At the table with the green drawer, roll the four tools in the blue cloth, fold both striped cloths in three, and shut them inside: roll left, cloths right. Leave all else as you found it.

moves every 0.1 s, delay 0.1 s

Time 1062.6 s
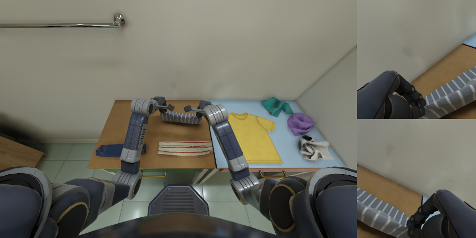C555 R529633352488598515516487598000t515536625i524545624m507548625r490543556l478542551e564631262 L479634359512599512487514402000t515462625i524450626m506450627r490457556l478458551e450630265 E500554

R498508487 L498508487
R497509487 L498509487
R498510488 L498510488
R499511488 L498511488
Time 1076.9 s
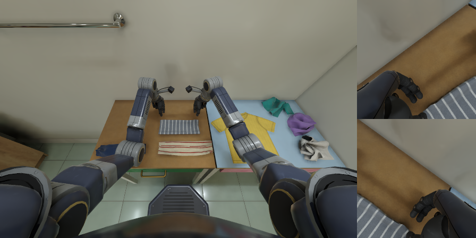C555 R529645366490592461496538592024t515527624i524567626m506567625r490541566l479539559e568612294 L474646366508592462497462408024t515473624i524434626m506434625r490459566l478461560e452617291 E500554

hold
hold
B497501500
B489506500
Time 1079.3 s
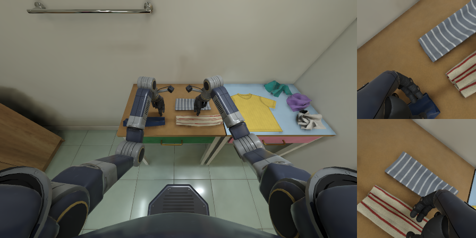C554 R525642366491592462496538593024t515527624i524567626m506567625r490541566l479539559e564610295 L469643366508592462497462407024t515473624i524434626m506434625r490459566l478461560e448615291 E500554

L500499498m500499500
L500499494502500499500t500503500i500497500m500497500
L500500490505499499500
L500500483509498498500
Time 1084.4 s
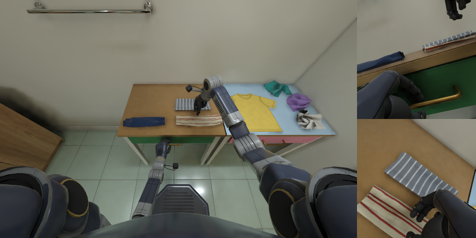C554 R525642367491592462496538593024t515527624i524567626m506567625r490541566l479539559e564610295 L480687332530576558522553418012t515468624i524441626m506440626r490459566l478461560e462623216 E500554

Lt500496500i500507499m500506499
Lt500495500i500506499m500506499
Lt500495500i500502499
Lt500498500i499502499m500501500
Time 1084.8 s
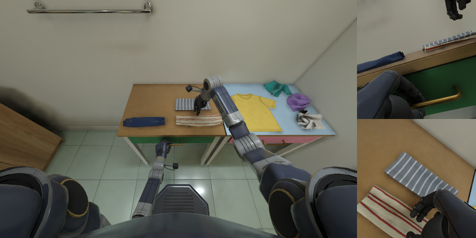C554 R525643367491592462496538592024t515527624i524567626m506567625r490541566l479539559e564610295 L480687332530576558522553418001t515463625i524446626m507448625r490459566l478461560e462623216 E500554

Lt501490496i498507498m499504498r500500499l501500499
Lt502480491i497512495m499508495r500500497l501500497
Lt504473487i496516493m499512493
Lt504476489r500500497l501500497
Lt503476489i495516493r500500497l501500497
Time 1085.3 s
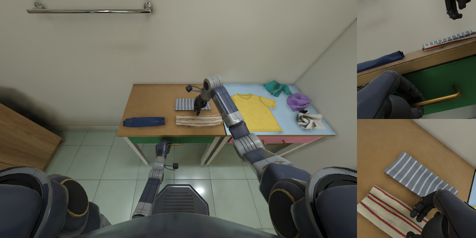C554 R525643367491592462496538592024t515527624i524567626m506567625r490541566l479539559e564610295 L480688332530576557522553418000t515459623i525448625m507450624r490459563l479461558e462623216 E500554

hold
Lt503476489r500500497l500500498
Ll500500498
Lr500499497l500500498
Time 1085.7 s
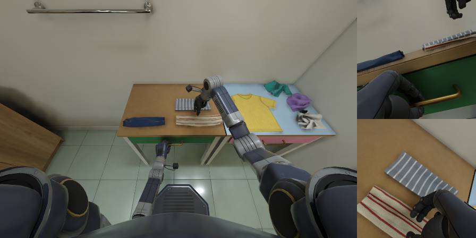C554 R525642366491592462496538592024t515527624i524567626m506567625r490541566l479539559e564610295 L480688332530576557522553418000t515459623i524448626m508451624r490460560l479461555e462623216 E500554

hold
Ll500499499
hold
Lr499499499l500499499
hold
hold
Lr500499499l500499499
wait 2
L500497497
L500497496
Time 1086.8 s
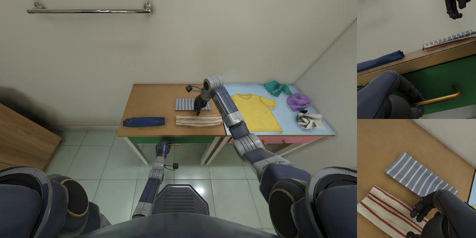C554 R525643366491592462496538592024t515527624i524567626m506567625r490541566l479539559e564610295 L480688332530576557522553418000t515459623i524448626m508451624r490457556l478459551e462623216 E500554

L500497493
L500497491
L500497490e495498493
L500497490
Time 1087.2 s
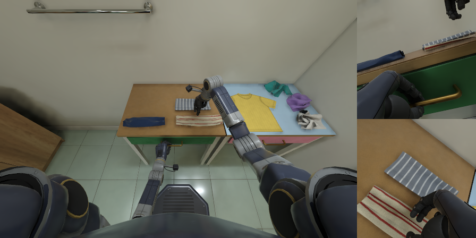C554 R525643366491592462496538592024t515527624i524567626m506567625r490541566l479539559e564610295 L480688330530576557522553418000t515459623i524448626m508451624r490457556l478459551e462623214 E500554

L500497489
L500497487
L500497484
L500497481
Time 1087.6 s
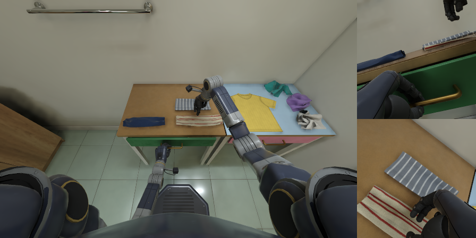C554 R525643366491592462496538592024t515527624i524567626m506567625r490541566l479539559e564610295 L480688326530576557522553418000t515459623i524448626m508451624r490457556l478459551e461621211 E500554

L500497478
L500497477
L500497477
L500497477
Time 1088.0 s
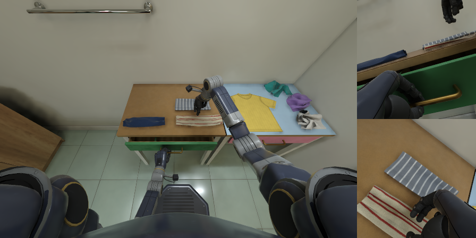C554 R525643366491592462496538592024t515527624i524567626m506567625r490541566l479539559e564610295 L480688317530576557522553418000t515459623i524448626m508451624r490457556l478459551e461618205 E500554

L500497477
L500497477
L500497476
L500497476
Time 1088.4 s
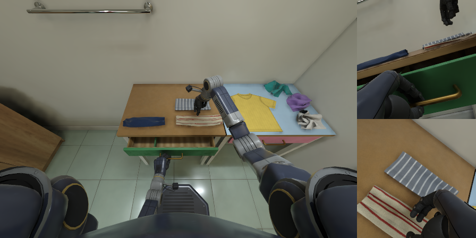C554 R525643366491592462496538592024t515527624i524567626m506567625r490541566l479539559e564610295 L480688308530576557522553418000t515459623i524448626m508451624r490457556l478459551e461614199 E500554

L500497477
L500497477
L500497476
L500497476
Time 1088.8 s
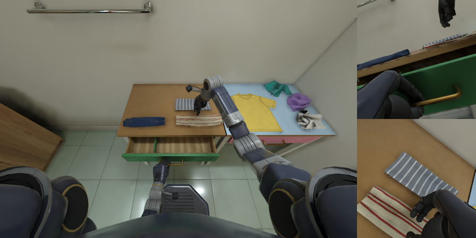C554 R525643367491592462496538592024t515527624i524567626m506567625r490541566l479539559e564610295 L480688298530576557522553418000t515459623i524448626m508451624r490457556l478459551e461610194 E500554

L500497478t505476489m497510495
L500497479
L500497484
L499497489m500507496
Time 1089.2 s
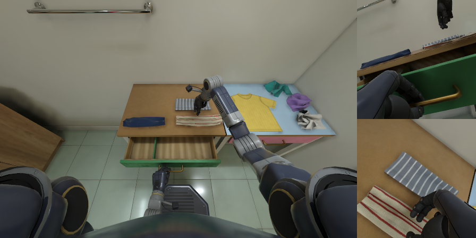C554 R525643367491592462496538592024t515527624i524567626m506567625r490541566l479539559e564610295 L481688289530576557522553418000t515459623i524448626m506451624r490457556l478459551e461606190 E500554

hold
hold
L500497498
Lt504476489m498508495
hold
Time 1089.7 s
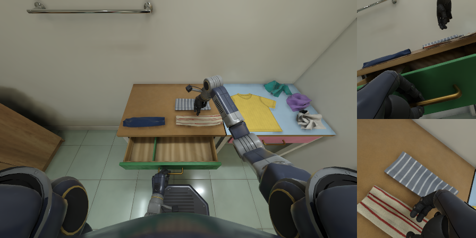C554 R525643367491592462496538592024t515527624i524567626m506567625r490541566l479539559e564610295 L480688287530576557522553418000t515459623i524448626m507451624r490457556l478459551e461605189 E500554

Le493500498
Lm501506497e484502497
Le479503497
Le478504499
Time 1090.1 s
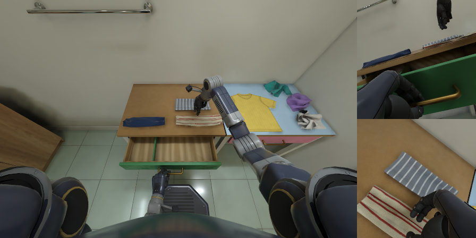C554 R525643367491592462496538592024t515527624i524567626m506567625r490541566l479539559e564610295 L480688287530576557522553418000t515459623i524448626m505452624r490457556l478459551e458605189 E500554

Li496517492m499508495e479504500
L500497497e483502499
L500497493e490498497
L499497488i500520490m499507496
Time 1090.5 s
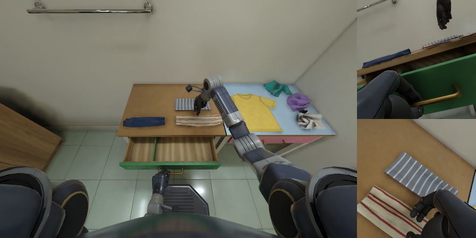C554 R525642367491592462496538592024t515527624i524567626m506567625r490541566l479539559e564610295 L481688287530576557522553418000t515459623i520447626m506451624r490457556l478459551e449607189 E500554

L499497484
L499497481
L500496480t503477489i496516493m501504498
L501496481i496514494m501503499
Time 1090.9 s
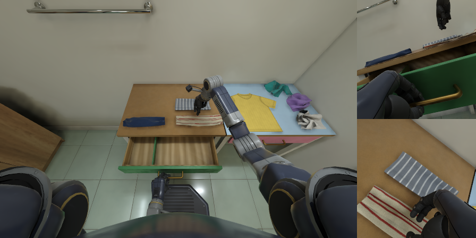C554 R525642367491592462496538592024t515527624i524567626m506567625r490541566l479539559e564610295 L480688281530576557522553418000t516459623i524449625m504453623r490457556l478459551e448605187 E500554

L501496481
L502496480t502477490i493512495m500508495
L502496480
L501496482
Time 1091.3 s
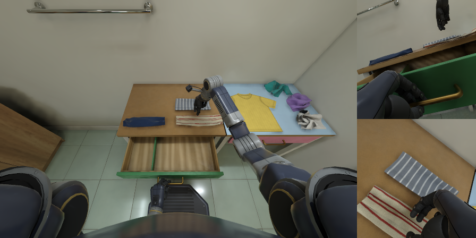C554 R525642367491592462496538592024t515527624i524567626m506567625r490541566l479539559e564610295 L480688273530576557522553418000t516459623i528449625m506453624r490457556l478459551e448602184 E500554

L501496484i494515493
L501496488
hold
L502496497t502476489i493511495
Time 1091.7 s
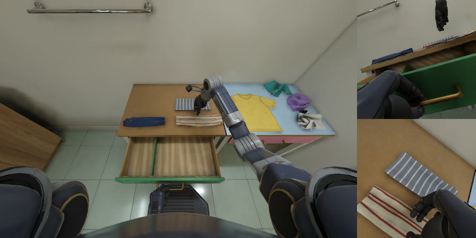C554 R525642367491592462496538592024t515527624i524567626m506567625r490541566l479539559e564610295 L480688267530576557522553418000t516459624i528450625m507454623r490457556l478459551e447600183 E500554

hold
hold
Li494513494m498507495
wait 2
L501496497498501499500
L501495495496501499500
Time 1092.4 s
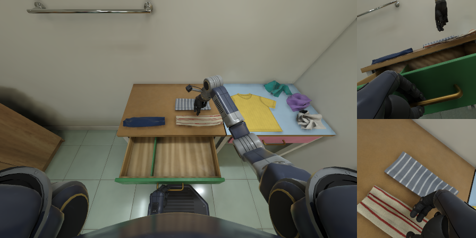C554 R525642367491592462496538592024t515527624i524567626m506567625r490541566l479539559e564609295 L480688267530576557522553418000t516459623i526449625m507453623r490457556l478459551e447600183 E500554

L501495493495500500500
L501495492493500500500
L501495492492500500500
L501495492493501500500
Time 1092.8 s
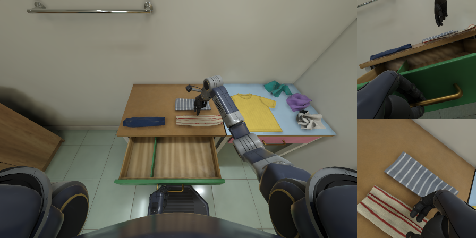C554 R525642367491592462496538592024t515527624i524567626m506567625r490541566l479539559e564609295 L480688265530580551522547414000t516459623i526449625m507453623r490457556l478459551e447596181 E500554

L501495493493501500500
L501495493493500500500t504477489i493514493
L501495493494500500500
L501495494495500500500
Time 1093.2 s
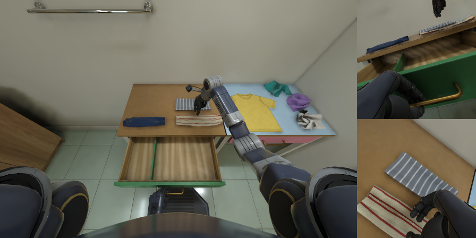C554 R525642367491592462496538592024t515527624i524567626m506567625r490541566l479539559e564610295 L481688262531586540522535409000t516459623i524449625m507453623r490457556l478459551e448592178 E500554

Lt503476489i499518492m498508495
hold
L500495499500500500500
Li496516493
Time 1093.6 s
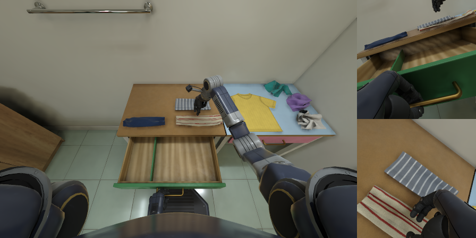C554 R525642367491592462496538592024t515527624i524567626m506567625r490541566l479539559e564610295 L480688260530588536522530407000t515459623i523450625m504454622r490457556l478459551e449590177 E500554

hold
L501495498i495514493m501506496
L501495497
L501495496
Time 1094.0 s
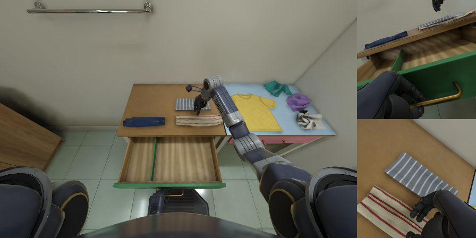C554 R525642367491592462496538592024t515527624i524567626m506567625r490541566l479539559e564609295 L480688260530588535522530407000t515459623i526450625m504455622r490457556l478459551e449590177 E500554

L501495495
hold
L501495497
hold
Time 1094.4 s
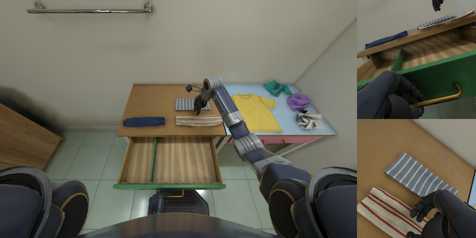C554 R525642367491592462496538592024t515527624i524567626m506567625r490541566l479539559e564609295 L480688259530589535523529407000t515459623i526450625m504455622r490457556l478459551e449590177 E500554

hold
hold
L501495498501502499500
L501495496502503498500
L501495495502504497500t504477490
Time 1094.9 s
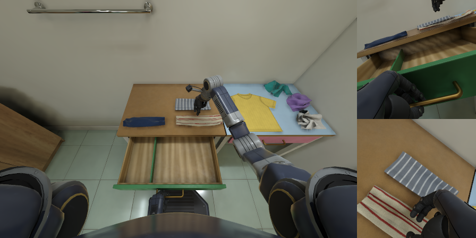C554 R525642367491592462496538592024t515527624i524567626m506567625r490541566l479539559e564610295 L480688259532588535522530407000t515459623i526450625m504455622r490457556l478459551e448590177 E500554

L501495495502505497500
L501495495502505497500
L501495494502504496500
L501495494502504497500
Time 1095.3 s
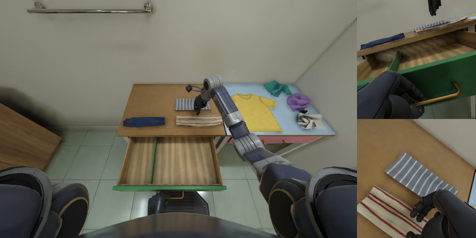C554 R525642367491592462496538592024t515527624i524567626m506567625r490541566l479539559e564610295 L481688257537586535517530406000t516459623i527449625m504456621r490457556l478459551e442591178 E500554

L501495496501504498500
Lt504477490i493516493
L501494499501501499500
L501494499t504478490i494518492
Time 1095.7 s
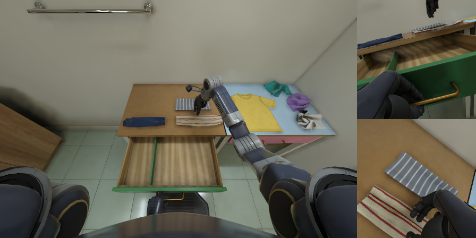C554 R525642367491592462496538593024t515527624i524567626m506567625r490541566l479539559e564609295 L481688256541585534515530406000t516458623i522448626m504457621r490457556l478459551e437592178 E500554

Li498520490
hold
L501495498t504478490i495518492
L501495496
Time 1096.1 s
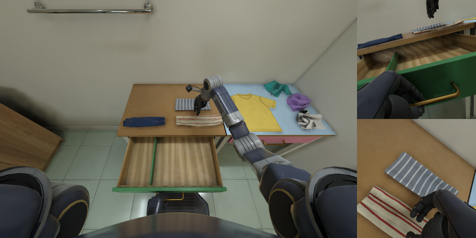C554 R525642367491592462496538592024t515527624i524567626m506567625r490541566l479539559e564609295 L481688256541585534515531406000t516459624i525449625m504457621r490457556l478459551e437592178 E500554

L501495494
L501495493t503478490i496519491
L500495493
L500495493
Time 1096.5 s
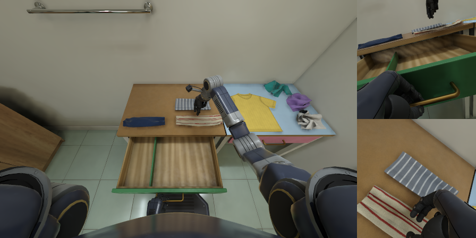C554 R525642367491592462496538592024t515527624i524567626m506567625r490541566l479539559e564609295 L481688254541585534515531406000t515458624i523448626m504457621r490457556l478459551e437591178 E500554

L501495494
L501495495
L500495496
hold
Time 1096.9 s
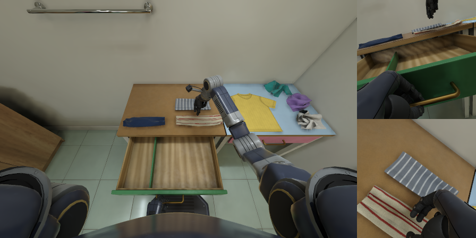C554 R525642367491592462496538592024t515527624i524567626m506567625r490541566l479539559e564610295 L481688252541585534515531406000t516458624i523448626m504457621r490457556l478459551e437591178 E500554

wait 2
L501495497
L501495495
L500495494
L500495493
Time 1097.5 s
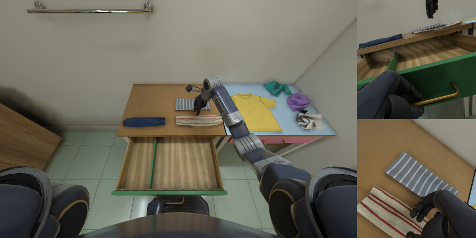C554 R525642367491592462496538592024t515527624i524567626m506567625r490541566l479539559e564609295 L481688252541585534515531406000t516458623i523448626m504457621r490457556l478459551e437590178 E500554

L501495493
L501495493
L500495494
L500495495t502479490
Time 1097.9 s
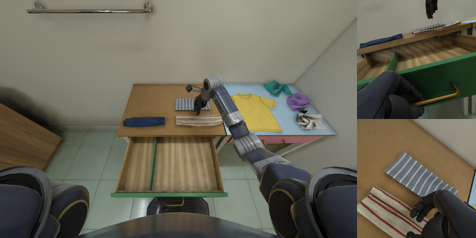C554 R525642367491592462496538592024t515527624i524567626m506567625r490541566l479539559e564610295 L481688250541585534515531406000t516458624i523448626m504457621r490457556l478459551e436589177 E500554

hold
hold
hold
L500495496
L500495495
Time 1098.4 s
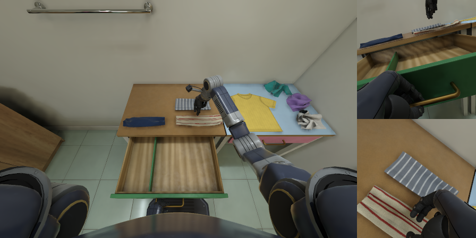C554 R525642367491592462496538592024t515527624i524567626m506567625r490541566l479539559e564609295 L481688249541585534515531406000t515459623i523449626m504457621r490457556l478459551e436589177 E500554

L500495494
L500495493
L500495492
L500495493
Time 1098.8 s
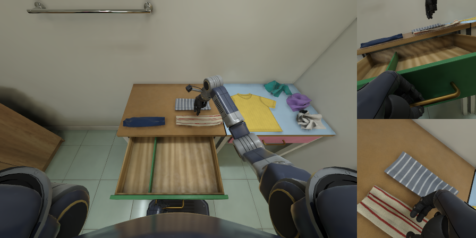C554 R525642367491592462496538592024t515527624i524567626m506567625r490541566l479539559e564609295 L481688247541585534515531406000t515459623i523449626m504457621r490457556l478459551e436589177 E500554

L500495494
L500495494
hold
hold
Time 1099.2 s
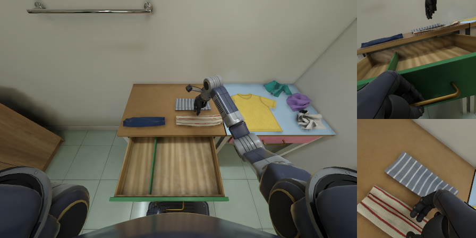C554 R525642367491592462496538592024t515527624i524567626m506567625r490541566l479539559e564609295 L481688245541585534515531406000t515459623i523449626m504457621r490457556l478459551e436588177 E500554

Lt501479491
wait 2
L500495497
L500495495
L500495494
L500495494
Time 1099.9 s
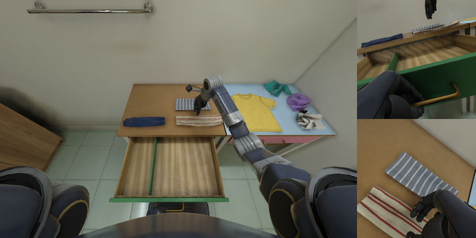C554 R525642367491592462496538592024t515527624i524567626m506567625r490541566l479539559e564609295 L481688244541585534515531406000t515459623i523449626m504457621r490457556l478459551e436588176 E500554

L500495494
L500495495
L500495496
hold
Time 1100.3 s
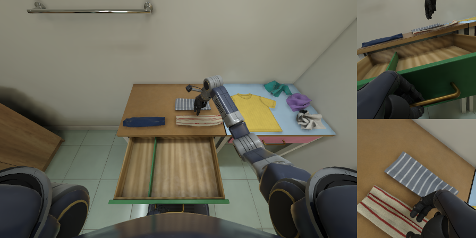C554 R525642367491592462496538592024t515527624i524567626m506567625r490541566l479539559e564609295 L481688243541585534515531406000t515459623i523449626m504457621r490457556l478459551e436587176 E500554

hold
hold
L500495497
L500495496
L500495494
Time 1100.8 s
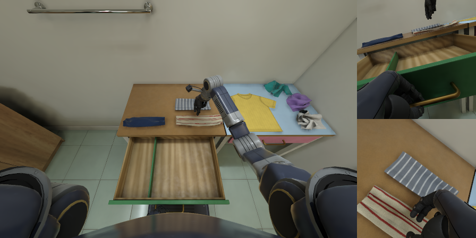C554 R525642367491592462496538592024t515527624i524567626m506567625r490541566l479539559e564609295 L481688242541585534515531406000t515459623i523449626m504457621r490457556l478459551e436587176 E500554

L500495493
L500495494
L500495495
L500495496
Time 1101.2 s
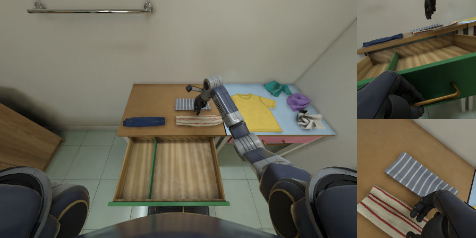C554 R525642367491592462496538592024t515527624i524567626m506567625r490541566l479539559e564609295 L481688241541585534515531406000t515459624i523449626m504457621r490457556l478459551e436587176 E500554

hold
hold
Lt500484494i497513494m501503498
Lt500495498i499505498m500501499
Lt500501500i500499500m500499500
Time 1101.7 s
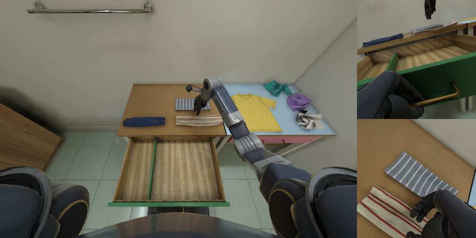C554 R525642367491592462496538592024t515527624i524567626m506567625r490541566l479539559e564609295 L481688240541585534515531406000t515459624i524449626m505457621r490457556l478459551e436587176 E500554

Lt499502500i500498500m499498500
Lt500503500i500497500m499497500
Lt500503499i499497499m499497499
Lt500512500i501484500m499484501r500500503l500500503
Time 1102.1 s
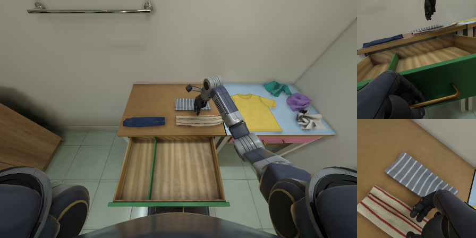C554 R525642367491592462496538593024t515527624i524567626m506567625r490541566l479539559e564610295 L481688240541584535515531406000t515463624i524446626m504452623r490457556l478459551e436586176 E500554

Lt500515500i499485499m501479502r500501504l500501503
Lt500509501i500490500m502477502r500502507l501502506
Lt500502500i499498500m505481501r500501504l500501503
Lt500498500i500501500m504487500r500500504l500500503
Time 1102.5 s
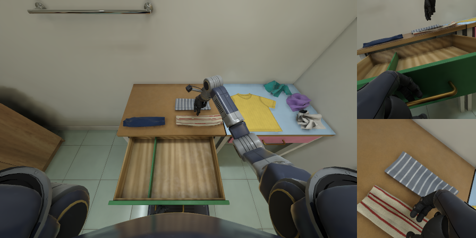C555 R528645366491592462496538593024t515527624i524567626m506567625r490541566l479539559e568612295 L484690239541584534515531406028t515476624i523431625m504434624r490459560l478460555e439588175 E500554

Lm504492501r500500502l500500502
Lr500500502
Li500503499m502498501r500500502
Lm501500501l501500501
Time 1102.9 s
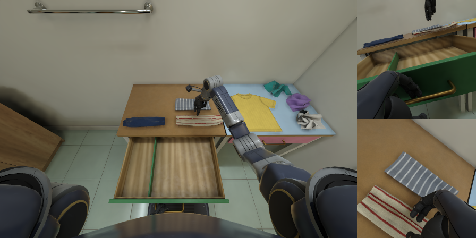C555 R529645366491592462496538593024t515527624i524567626m506567625r490541566l479539559e568612295 L484690239541584535515531406032t515474624i524430626m508425625r490459564l478460558e439588175 E500554

Li500504500m500502501r500501501
Lm500503501
Li500503500m500503500l500501501
Lm499503500
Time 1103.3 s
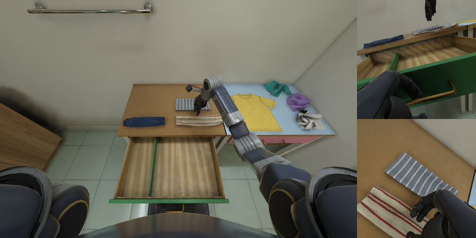C555 R529645366491592462496538593024t515527624i524567626m506567625r490541566l479539559e568612295 L484690239541584535515532406029t515474624i524432626m509428626r490460566l479460559e439588175 E500554

Li500502499m499503499
Lm499503499
L500501498m499502499
Lm499501500
Li499501500
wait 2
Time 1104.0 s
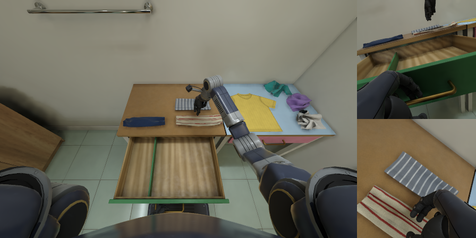C554 R525643367491592462496538592024t515527624i524567626m506567625r490541566l479539559e564609296 L481687240541584535515531406027t515474624i524433625m507432625r490460566l479461560e436586176 E500554

R501499499t500498500i500501500m500501500 L499498498
R502499499501500500500 L497496497
R504499499502500500500t500499500 L496492496
R506499499502500499500 L495488495
R507499499502500499500 L494486495501500500500m499503499e475494502
